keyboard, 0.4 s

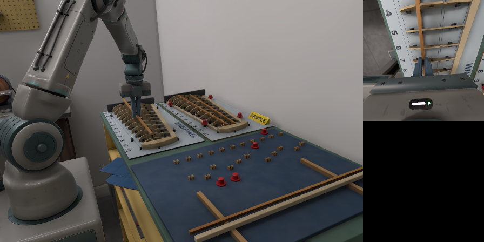R -199 327 1040, -8 100 -1, 92 8 38, 5. Base. Camera 387, -2 34 94, 100 7 0

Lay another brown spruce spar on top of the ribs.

> a1 f11 w1 x5
